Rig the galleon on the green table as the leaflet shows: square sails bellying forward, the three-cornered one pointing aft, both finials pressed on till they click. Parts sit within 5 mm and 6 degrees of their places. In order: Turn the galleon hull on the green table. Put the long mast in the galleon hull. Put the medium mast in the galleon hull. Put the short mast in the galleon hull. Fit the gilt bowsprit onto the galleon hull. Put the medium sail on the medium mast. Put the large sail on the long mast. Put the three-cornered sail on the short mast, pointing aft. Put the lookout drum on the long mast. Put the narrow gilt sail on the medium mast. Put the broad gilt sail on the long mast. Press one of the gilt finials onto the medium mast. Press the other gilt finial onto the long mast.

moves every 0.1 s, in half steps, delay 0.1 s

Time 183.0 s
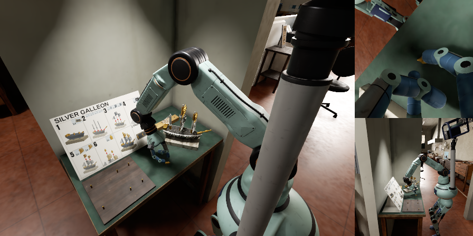C537 R492665390547583468432556547031t500529603i518510647m482511647e509546382

R503494500510532512500
R503496500512534514500
R503496500513534512500t500500501
R501496501512532511500
R501496501513532509500
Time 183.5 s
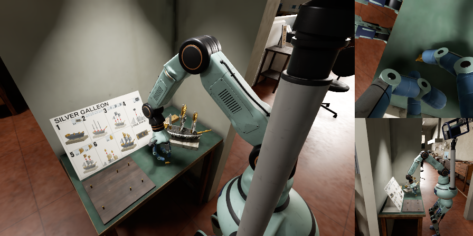C537 R492664390526591467445542572031t500528602i518510647m482511647e517537382

R503496500513534509500
R503496500512534508500
R503498500511534505500
R501498499513534504500
R500498500510534504500
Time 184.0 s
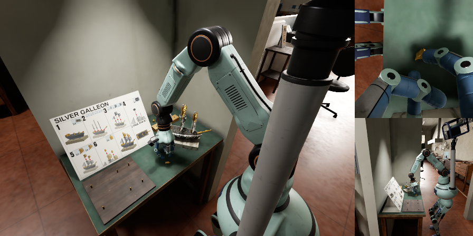C537 R493664390509596473471529591031t500529603i518510647m482511647e524529380

R501498499509536503500
R503498500509536503500
R501498499507536501500t500500499
R500498500504536501500
R501500501503536500500
